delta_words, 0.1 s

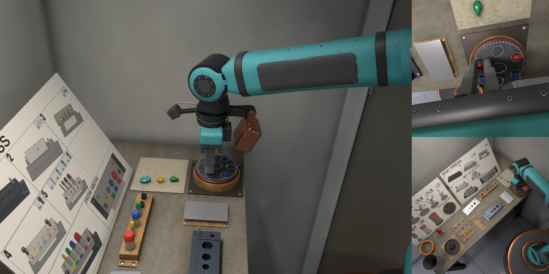R 25 554 740, 0 100 0, -1 0 100, 14. Camera 619, 2 54 84, 100 -3 0

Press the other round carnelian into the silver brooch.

R down 1 close 14
